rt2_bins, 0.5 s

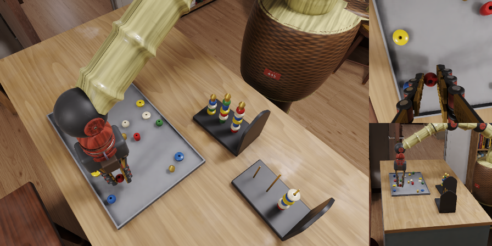R 811 -182 58, 0 0 -100, -91 42 0, 21. Base. Camera 920 93 668, -46 -31 -83, -55 84 0

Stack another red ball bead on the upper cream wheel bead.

0 99 191 181 129 129 131 221 128 128 128
